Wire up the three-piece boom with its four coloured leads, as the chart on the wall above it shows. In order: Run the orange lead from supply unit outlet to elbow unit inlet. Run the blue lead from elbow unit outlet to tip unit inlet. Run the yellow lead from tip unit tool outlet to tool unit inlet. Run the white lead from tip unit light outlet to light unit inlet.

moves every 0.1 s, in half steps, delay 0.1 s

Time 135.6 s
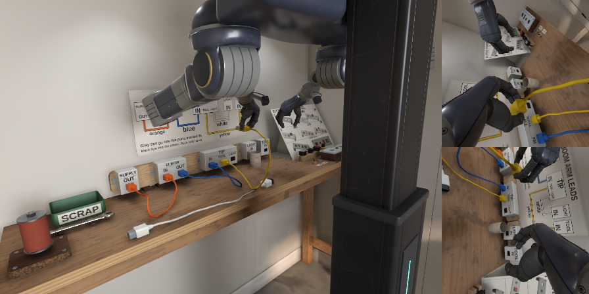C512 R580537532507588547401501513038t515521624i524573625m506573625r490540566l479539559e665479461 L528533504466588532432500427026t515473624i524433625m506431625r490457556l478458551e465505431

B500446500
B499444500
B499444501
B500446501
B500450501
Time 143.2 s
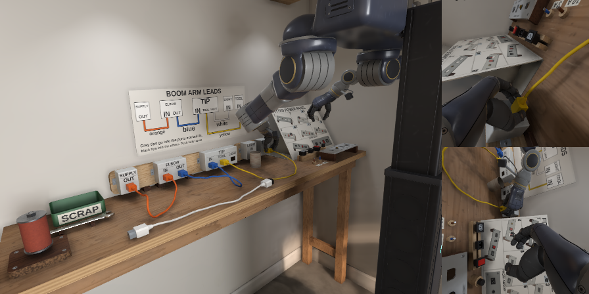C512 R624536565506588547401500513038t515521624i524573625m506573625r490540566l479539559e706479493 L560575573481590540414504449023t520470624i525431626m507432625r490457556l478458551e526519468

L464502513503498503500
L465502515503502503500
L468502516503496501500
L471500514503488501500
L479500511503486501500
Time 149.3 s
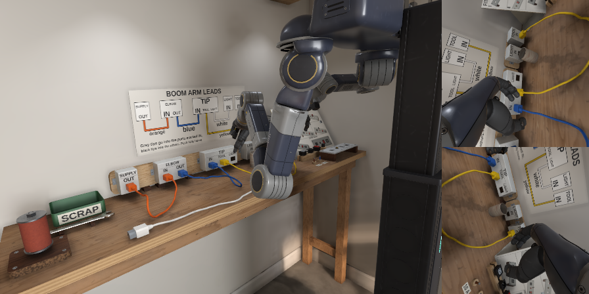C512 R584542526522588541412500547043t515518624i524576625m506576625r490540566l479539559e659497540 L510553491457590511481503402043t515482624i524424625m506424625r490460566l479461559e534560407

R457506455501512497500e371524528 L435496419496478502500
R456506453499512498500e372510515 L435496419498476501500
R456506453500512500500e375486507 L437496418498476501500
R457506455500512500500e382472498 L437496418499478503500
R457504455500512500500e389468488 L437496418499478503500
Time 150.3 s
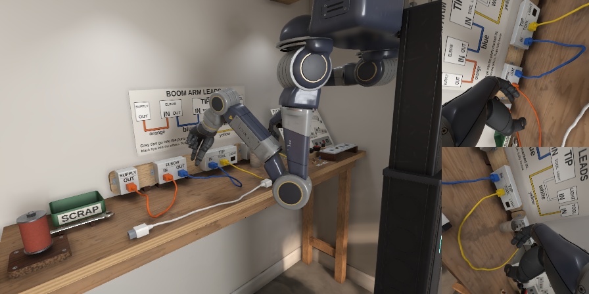C512 R561546503531588536424500565043t515518624i524576625m506576625r490540566l479539559e601489537 L475551448456589490524500403043t515482624i524424625m506424625r490460566l479461559e544561402

R459506454498512501500e433462454 L438496420499476503500
R459504454498512501500e437462448 L438496420498476501500
R460504456500512500500e443460446 L436494421498476501500
R460506456500510500500e447462442 L436494421499478503500
R461508458500510500500e453468440 L439496422501478502500
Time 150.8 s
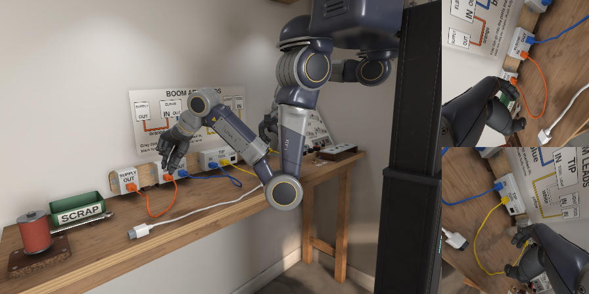C512 R549548490535588532432500574043t515518624i524576625m506576625r490540566l479539559e582478523 L457550425459589479544500410043t515482624i524424625m506424625r490460566l479461559e536560399

R461508460501512502500e457472440 L442498425499478503500
R468520466499510503500e466480445 L451510436499482503500
R476534473498506501500e472496453 L462526451498486501500
R486552482498504501500e477520466 L476546469498490501500
R493566490 L489562483499494503500
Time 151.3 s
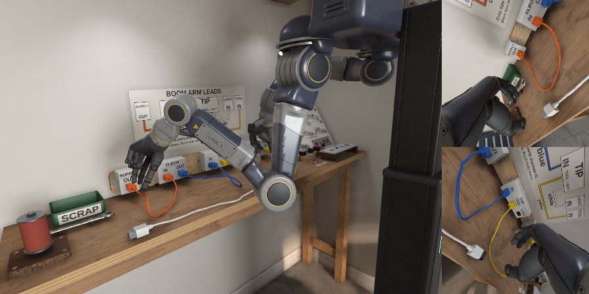C512 R539556480538588528439500580043t515518624i524576625m506576625r490540566l479539559e569474505 L442556406463588472559500420043t515482624i524424625m506424625r490460566l479461559e532559395

R500568496 L497566493
R502562499 L501560497
R503546501501500502500 L504546500
R504528498e493518490 L504530500
R504514498e497504493 L504512498
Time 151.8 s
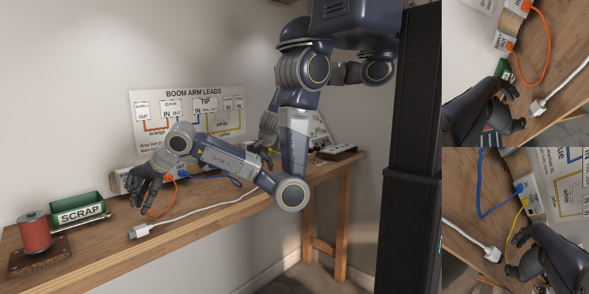C512 R539571480537588529440500580043t515518624i524576625m506576625r490540566l479539559e567484502 L441571406462588471560500420043t515482624i524424625m506424625r490460566l479461559e541560399

R502504499500500500500 L504502498e500502500
R503498501 L503498501
L503496501500500500500
hold
L503498501
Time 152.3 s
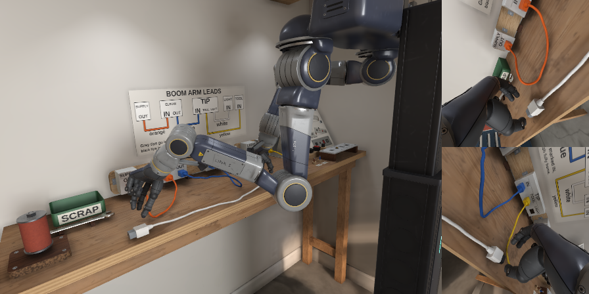C512 R539572480537588528440500580043t515518624i524576625m506576625r490540566l479539559e566484502 L441571406463588471560500420043t515482624i524424625m506424625r490460566l479461559e541561399

hold
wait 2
R506510498500494500500 L502510499
R506524498500488500500 L502524499
R505536496500486500500 L504534498
R505540496501488502500 L502540499500502500500
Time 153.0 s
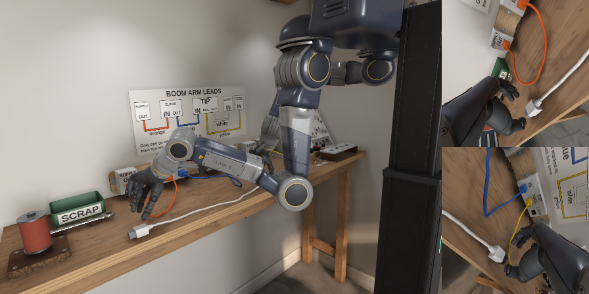C512 R539575480536588530436500577043t515518624i524576625m506576625r490540566l479539559e566485502 L441574406463588472560500420043t515482624i524424625m506424625r490460566l479461559e542561400

R503538497499492503500 L502540499
R502534499 L504534498
R503526501500500500500 L504524498
R503518501 L503518501
R502508499
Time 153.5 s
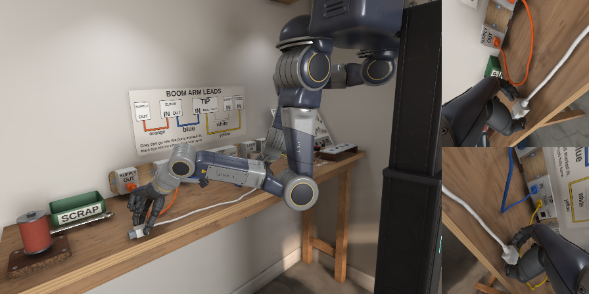C512 R539585479534588532432500573043t515518624i524576625m506576625r490540566l479539559e566492500 L441585405462588472560500420043t515482624i523424625m506424625r490460566l479461559e546561401

L503502501500500500500
Li501500500
Rt500504500i501496500m500496500 Lt500496500i501504500m500504500
Rt500505500 Lt500495500i501505500
Rt500505500i501496500m500496500 Li500505500m500504500
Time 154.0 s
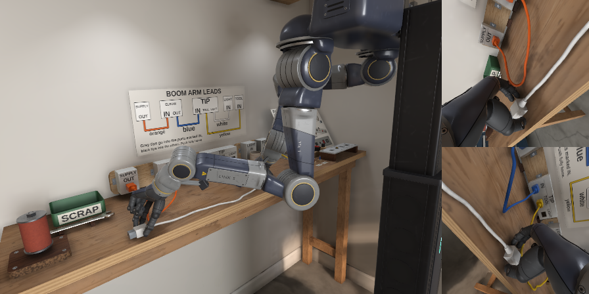C512 R539585479534588533432499573040t515519624i523575625m506574625r490540566l479539559e566492500 L441585405462588472560500420040t515481624i524425625m506426625r490460566l479461559e546561401

Rt500504500i500495500m500496500 Lt500496500i500505500m500504500
Rt500503500m500496500 Lt500497500i500505500m500504500
Rt500503500i500495500m500496500 Lt500497500i500505500m500504500
Rt500503500i500495500m500496500 Lt500497500i500506500m500504500
Rt500503500i501494500m500496500 Lt500496500i500506499m500504500
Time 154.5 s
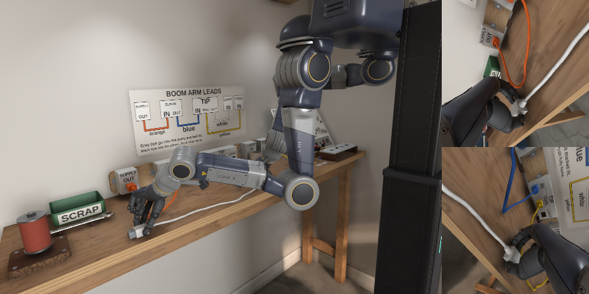C512 R539585480534588533432499573031t515525624i523572626m506569625r490540566l479539559e566492500 L441585406462588472560501420029t515476624i523431626m506432625r490460566l479461559e546561402

Rt500499500m500501500 L504502498t500501500i500506499m500499500
R506504498i501493500m500501500 Lt500497499i500503499m500501499
Ri500493500 Lt501490498i500506499m500504499r500500498l500500499
Ri500492499 Lt501483496i499508498m500508498r500500497l500500497
Ri500491499 Lt502482496i499510498m500508498
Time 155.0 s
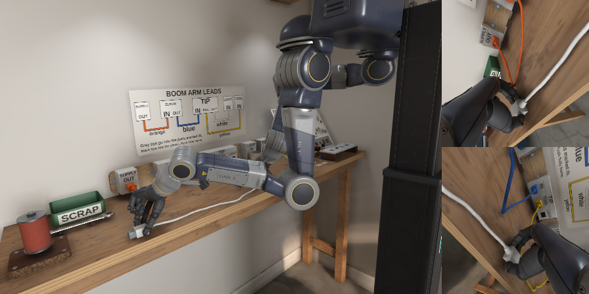C512 R539585480533588533432498573029t515524624i523567626m506569625r490540566l479539559e566492500 L441585406462588472560500420026t515474624i523434626m506433625r490460565l479461558e546561402

Ri500495499 Li499510497r500500497
Rt500508499i500494499m500497499r500500499l500500499 Lr500500497l501499498
Rt501515497i499492497m500494498r500500497l500500497 Lm499508497l501499498
Rt501519495i499489496m500492497 Lr500500497l501499498
Rr500500497 Lr500500497l500500498
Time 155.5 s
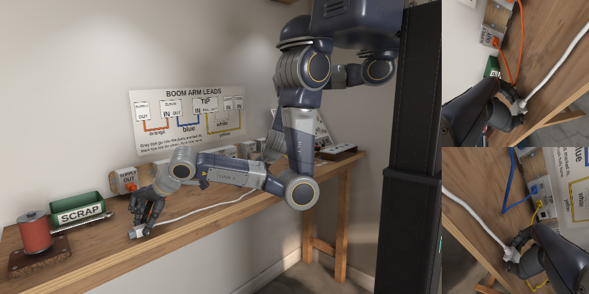C512 R539585480533588533432499573025t515526624i523566626m507567625r490540564l479539557e566492500 L441585406462588472560500420025t515474624i523434625m506434625r491460561l479460555e546561402

Ri499487497m499493498r500500497l501501498
Rt502516496i499488497l501501498 Lr499499497l500500498
Rr500500497l501501498
Rr500500497l500500498
Re507522512 Lr500499499l500499499
Rr500501497l500500498e521552530
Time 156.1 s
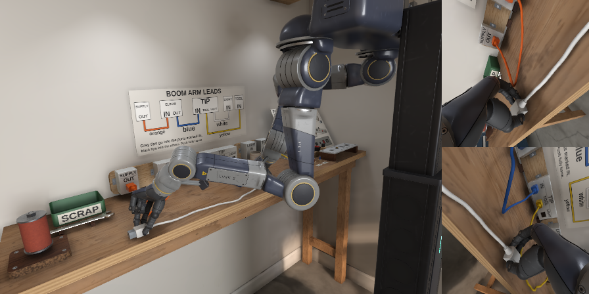C512 R539585480533588533432499573025t515526624i523566626m506566625r490540559l479540554e566494501 L441585406462588472560500420025t515474624i523434625m506434625r490459557l479459552e546562401

Re526562530
Re528564525 Lt501483495r500499499l500499499
Rr500501499l500501499e534570525
Re536570518
Re535566511
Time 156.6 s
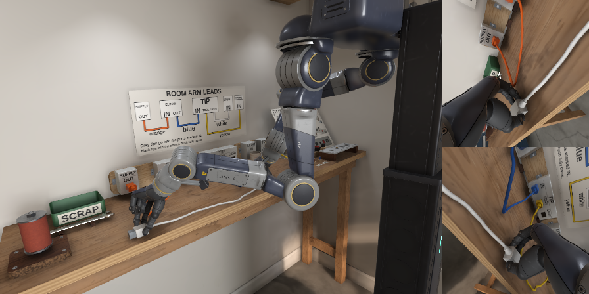C512 R539585479534588533432499573025t515526624i524566626m506566625r490541557l478541552e574511507 L441585406462588472560500420025t515474624i523434625m506434625r490458556l478458551e546561402

Rr499501499l500501499e535564505
Re537564500
Re539562494
Re537560491
Re538558486
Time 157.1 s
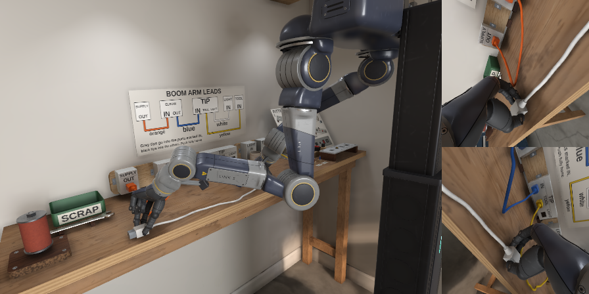C512 R539585479534588533432499573025t515526624i524566626m506566625r490542556l478542551e584528507 L441585406462588472560500420025t515474624i523434625m506434625r490458556l478458551e546561402

Re538556482
Re538552477
Re537550474
Re536546472
Re536544467
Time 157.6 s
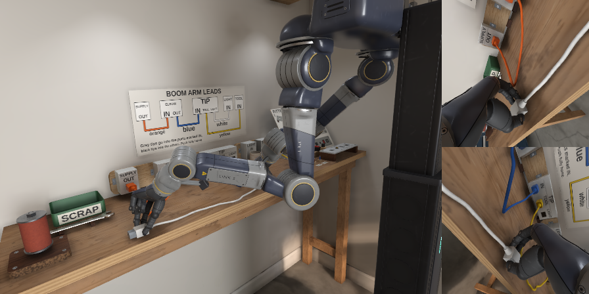C512 R539585479534588532432499573025t515526624i524565626m506566625r490542556l478542551e592539502 L441585406462588472560500420025t515474624i523434625m506434625r490458556l478458551e546561401

Re535540464
Re532536463
R504504500e531534461
Re531530461
Re529526460
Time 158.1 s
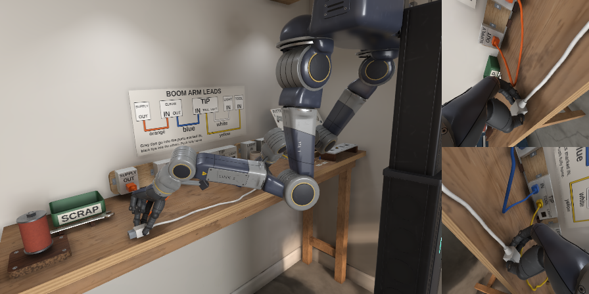C512 R539585479534588532432499573025t515526624i524565626m506566625r490542556l478542551e600550492 L441585406462588472560500420025t515474624i523434625m506434625r490458556l478458551e546561401

Re526524459
Re524520459
Re523516462
Re519514464
Re519512464
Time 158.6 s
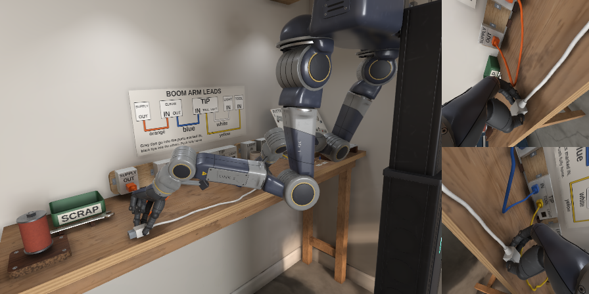C512 R539585479534588532432499573025t515526624i524565626m506566625r490542556l478542551e608556479 L441585406462588472560500420025t515474624i523434625m506434625r490458556l478458551e546561401

R504502500e516510467 L504498498
R504494500e507504482 L504490500
R504478500 L505476502
R504456500t503515496i499490497m500495498r500501500 L506452504t501488497i499507498m500505498r499499500
R503440501t502512497i499491498m500496499 L511436506
